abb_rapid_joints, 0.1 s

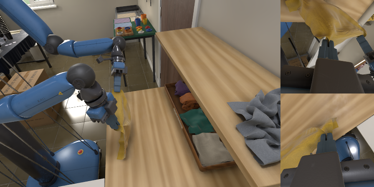R joints 1 5 106 -2 -97 28, 510 -228 223, 24 -4 -97, -47 -88 -8, 2. L joints -9 21 72 45 -96 25, 522 -16 221, -17 -69 -70, 27 -72 64, 2. Torso joints 836. Base. Camera 590 -596 668, 5 76 -65, 99 -13 -8
T_ROB_R: MoveAbsJ [0.6,4.7,106.1,-2.0,-97.2,27.8], vmax, fine, tool0;
T_ROB_R: g_MoveTo 2.1;
T_ROB_L: MoveAbsJ [-9.3,21.4,72.0,45.3,-95.7,24.8], vmax, fine, tool0;
T_ROB_L: g_MoveTo 2.1;
Set_torso [836.5];
Set_base [0.0,0.0,0.0];

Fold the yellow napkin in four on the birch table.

T_ROB_R: MoveAbsJ [0.6,3.2,111.5,-2.0,-99.6,29.0], vmax, fine, tool0;
T_ROB_R: g_MoveTo 3.7;
T_ROB_L: MoveAbsJ [-7.1,20.7,73.1,52.6,-98.1,29.3], vmax, fine, tool0;
T_ROB_L: g_MoveTo 0.0;
Set_base [-0.1,0.0,0.0];
